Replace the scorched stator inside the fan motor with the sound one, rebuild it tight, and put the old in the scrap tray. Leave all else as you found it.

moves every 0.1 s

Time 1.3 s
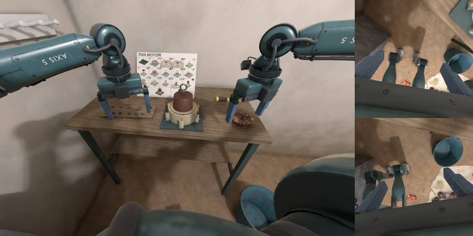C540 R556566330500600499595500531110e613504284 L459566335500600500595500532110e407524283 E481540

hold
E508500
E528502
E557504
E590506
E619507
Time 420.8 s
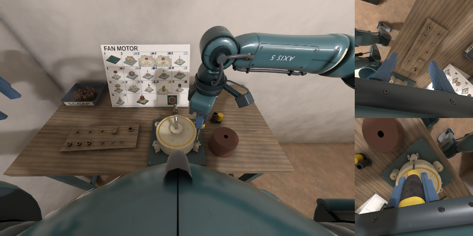C550 R518579312502600499446501416029e593527305 L402551302500600501467499594062e366530246 E500550

R503503502501558499500e501492498
R503503501501557498500
R503503501501557498500
R503503501500558498500
R503503501500558499500
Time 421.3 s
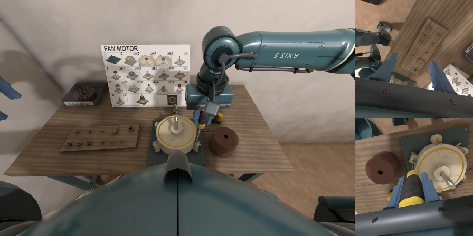C550 R519579312502600499400502502029e594524304 L402552302500600501467499594062e366530246 E500550

R503503501501557498500
R502503500501557498500e500490498
R502503500500557498500
R502503500500554498500
R502503500501535499500
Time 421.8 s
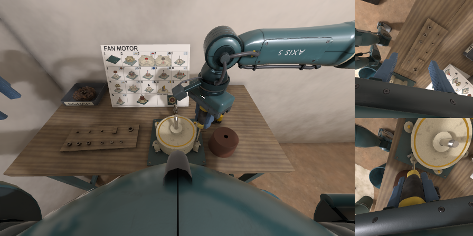C550 R520579312501600499446502584029e594520303 L402551302500600501467499594062e366530246 E500550

R502503500501514499500
hold
hold
R501499501
R500495500501496499500
R499494501501476499500
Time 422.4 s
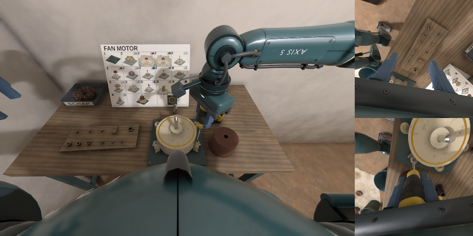C550 R520578312501600499450501586029e595519302 L402551302500600501467499594062e366530245 E500550

R499496501500454499500
R499499501500443500500
R499500500500441500500
R499500500500440500500e498505502
R498500500500440500500
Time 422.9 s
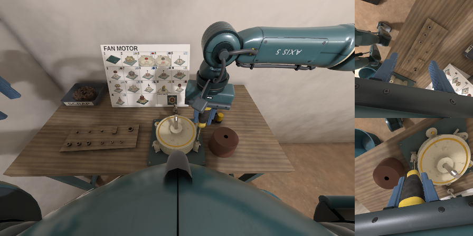C550 R519577312503600500400503507029e593522304 L402551302500600501467499594062e366530245 E500550

R498500500500440501500
R499500499499440501500
R500500499499440500500e498506502
R499500499500440500500
R499500499500440500500
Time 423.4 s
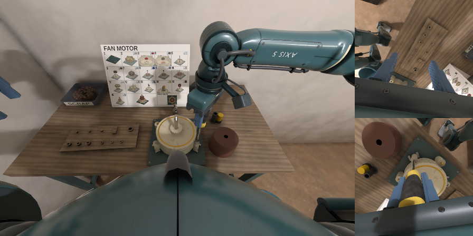C550 R518577312503600500447502415029e593526305 L402551302500600501467499594062e366530245 E500550

R499500499500440500500e500503501
R500500499499440501500
R500500498499440501500
R500500498499440500500
R500500499500440500500
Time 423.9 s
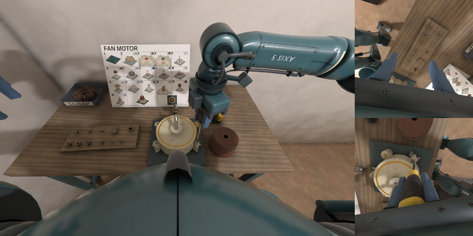C550 R518577311503600500550499413029e592529305 L402551302500600501467499594062e365530245 E500550

R500500499500440500500
R501500499500440500500e501504500
R502500500499439500500
R501500500499440500500
R501500500499440501500e502503499
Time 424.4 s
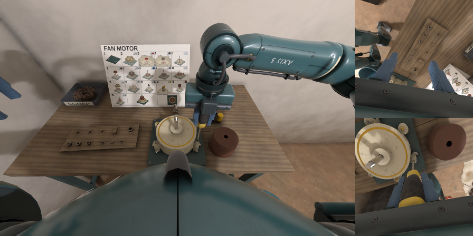C550 R519577311503600500600497503029e593532306 L402551302500600501467499594062e366530245 E500550

R501500500500444501500
R501501500500464500500
R500503500500486500500
R500505500
R500505500500504500500
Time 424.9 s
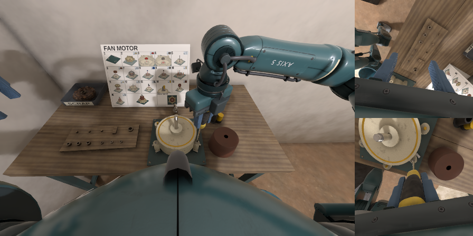C550 R519578311502600500584498554029e593533305 L402551302500600501467499594062e366530245 E500550

R500503500500524499500
R499502500500546499500
R499502500501558499500
R500502501501560499500
R500502501501561499500
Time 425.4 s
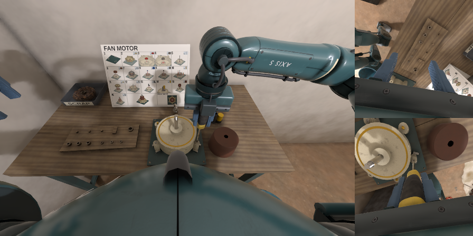C550 R518578311503600500598497483029e592532306 L402551302500600501467499594062e366530246 E500550

R500502501501561499500e500494500
R500502501501561499500
R500502502501561499500
R501502502500562499500
R501502502501561499500
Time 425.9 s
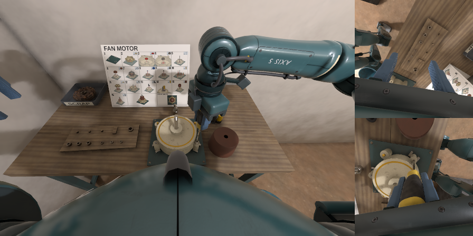C550 R518579311503600500541499409029e592530306 L402551302500600501467499594062e366530246 E500550

R501502502501561499500e501494499
R501502502501561499500
R502502502501561499500
R502502501501561499500
R502502501501561499500
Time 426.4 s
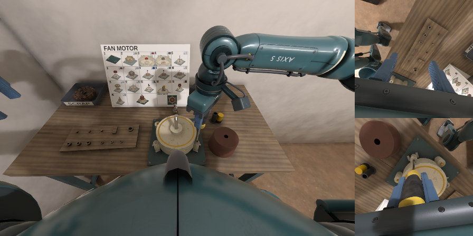C550 R518578312502600500430501428029e593528305 L402551302500600501467499594062e366530246 E500550

R502502501500561499500e502492498
R502502501500561499500
R502502501500562499500
R502502500500562499500
R502502500501561499500
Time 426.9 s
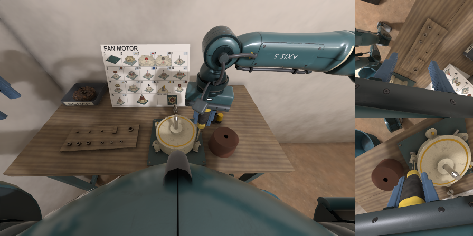C550 R519579312502600499402502518029e594525304 L402551302500600501467499594062e366530246 E500550

R502502500501561498500
R502502500500557499500
R501502500500537499500
R501502500501515499500
hold
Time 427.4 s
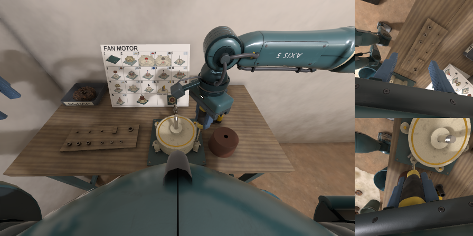C550 R519579312502600499449501586029e594523303 L402551302500600501467499594062e366530246 E500550

hold
R500498501
R500495501500497499500
R500495501501476499500e496497501
R499497500500454499500e497500502
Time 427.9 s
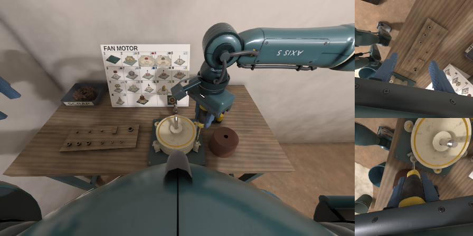C550 R519577312503600500432502573029e594522303 L402551302500600501467499594062e366530245 E500550

R499499500500443500500
R499500501500441501500
R499500500500440501500
R499500500500440500500
R499500499500440500500e499504501
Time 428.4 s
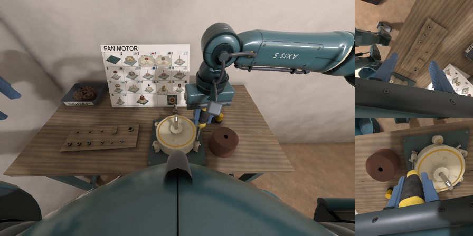C550 R519577312503600501403503475029e593526304 L402551302500600501467499594062e366530245 E500550

R499500500499440500500
R499500499499440500500
R499500499500440500500
R500500499500440501500
R500500499499440501500e500502500
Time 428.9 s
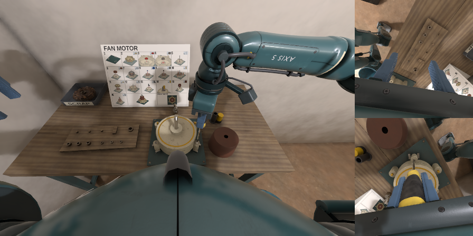C550 R518577312503600501466501406029e593529305 L402551302500600501467499594062e366530245 E500550

R500500499499440500500
R500500499500440500500
R500500499500439500500
R500500499499440501500
R500500499499440500500
